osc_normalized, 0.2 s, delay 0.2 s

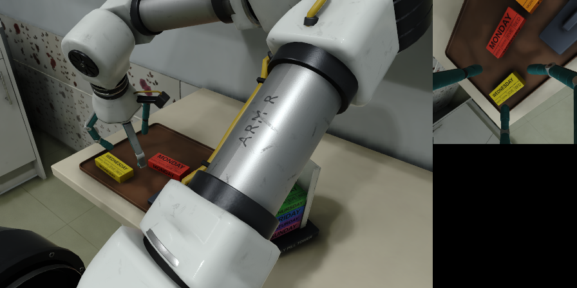R 494 130 905, 37 23 -90, -93 2 -37, 79, tips 0 -46 200, 40 23 200, -39 23 200. Camera 50 -319 1337, 72 39 -57, 50 -87 4

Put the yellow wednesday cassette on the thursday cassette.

[-0.002, 0.093, -0.050, -0.009, 0.052, -0.065, 0.09, 0.000, 0.000, 0.000, 0.000, 0.000, 0.000, 0.000, 0.000, 0.000]
